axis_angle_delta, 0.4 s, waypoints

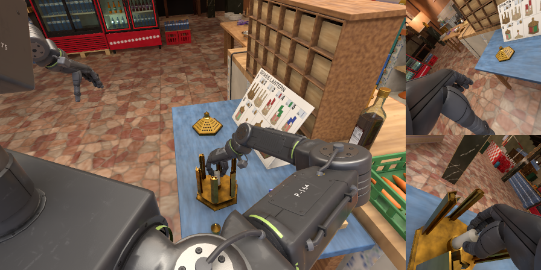R 516 -72 101, 0 3 -100, -7 100 3, 17, tips 13 24 104, 20 54 105, 5 54 106, -8 35 50, -18 34 46. L 477 338 386, 0 0 -100, -100 0 0, 81, tips 13 10 103, 18 -89 104, 3 -90 105, -11 -90 102, -24 -88 86. Base. Camera 0 -252 683, 73 32 -60, 36 -93 -6

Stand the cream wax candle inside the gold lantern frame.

right position: 0.0 0.0 0.0; gripper: 2.1; thumb: 0.0 -0.2 0.0; index: 0.0 0.1 0.0; middle: 0.0 0.1 0.0; ring: 0.0 0.0 0.0; little: 0.0 0.0 0.0
left position: 0.0 0.0 0.0; rotation: 0.73 -0.64 0.24 0.1
base: 0.0 0.0 0.0
